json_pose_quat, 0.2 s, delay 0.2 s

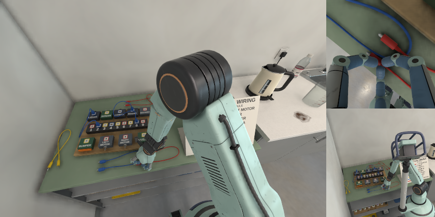R 313 268 857, -1 37 -93, 3 -93 -37, 9, tips 0 -14 131, 10 5 134, -10 6 134. Base. Camera 48 195 1554, 67 -12 -73, -18 -98 0
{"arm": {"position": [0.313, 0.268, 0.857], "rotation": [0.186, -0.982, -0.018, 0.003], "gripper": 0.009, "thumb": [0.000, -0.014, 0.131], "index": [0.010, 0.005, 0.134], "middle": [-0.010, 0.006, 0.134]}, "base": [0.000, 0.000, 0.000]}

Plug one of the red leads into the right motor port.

{"arm": {"position": [0.312, 0.268, 0.852], "rotation": [0.184, -0.983, -0.018, 0.005], "gripper": 0.000, "thumb": [0.000, -0.009, 0.128], "index": [-0.003, -0.001, 0.124], "middle": [0.003, -0.001, 0.125]}}
